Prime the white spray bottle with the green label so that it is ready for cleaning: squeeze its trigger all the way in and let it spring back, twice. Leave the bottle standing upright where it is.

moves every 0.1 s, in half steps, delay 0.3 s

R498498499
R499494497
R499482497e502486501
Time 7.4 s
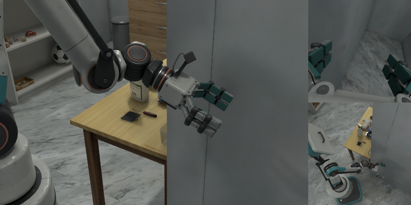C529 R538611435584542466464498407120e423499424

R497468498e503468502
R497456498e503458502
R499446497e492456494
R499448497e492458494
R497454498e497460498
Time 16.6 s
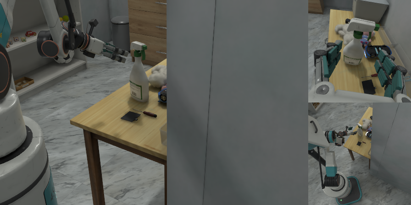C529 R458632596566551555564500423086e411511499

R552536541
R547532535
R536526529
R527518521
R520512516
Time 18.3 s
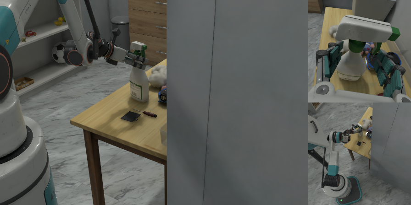C529 R477647611566551555564500423074e422529508

hold
R498496499498500499492
hold
hold
R499496497499500497531
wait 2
R497496498498500499500
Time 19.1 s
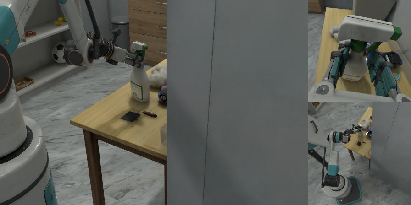C529 R477647611565551556564502423050e422528508

R497496498
hold
R501498496
R504496491
R507496490
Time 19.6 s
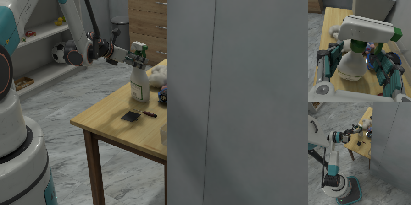C529 R477647611566551555564500423081e422528508

hold
hold
hold
R497496498500500500462
hold
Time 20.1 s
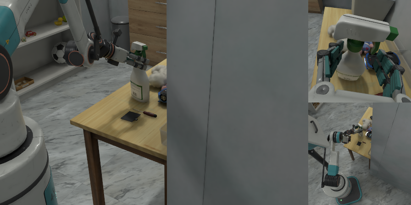C529 R478647610566551555564500423081e423528508

hold
hold
hold
hold
hold
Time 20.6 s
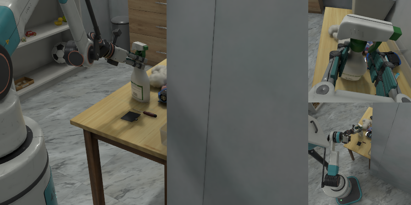C529 R478647610565551556564501424050e423528508

R499496497498500499492
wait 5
R499496497498500499540
R499496497498500499540
R499496497498502499540
R499496497498502499540
